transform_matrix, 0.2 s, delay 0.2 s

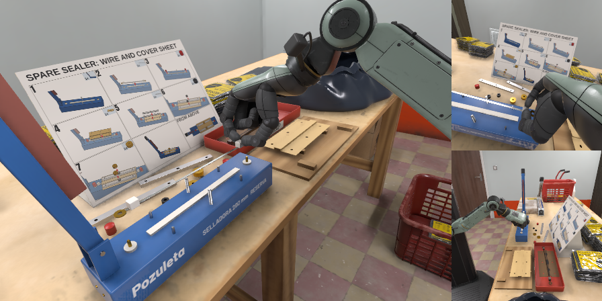R 213 528 108, -34 26 -90, 55 83 3, 0, tips 22 41 129, 25 67 131, 8 54 76, -14 52 67. Base. Camera -239 406 352, 83 28 -48, 27 -96 -9
matrix: -0.761 0.550 -0.344 0.213 0.485 0.835 0.261 0.528 0.430 0.033 -0.902 0.108; gripper: 0.000; thumb: 0.022 0.041 0.129; index: 0.025 0.067 0.131; middle: 0.008 0.054 0.076; ring: -0.014 0.052 0.067
base: 0.000 0.000 0.000

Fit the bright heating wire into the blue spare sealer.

matrix: -0.760 0.549 -0.347 0.211 0.482 0.835 0.265 0.529 0.435 0.034 -0.900 0.100; thumb: 0.024 0.052 0.124; index: 0.026 0.057 0.125
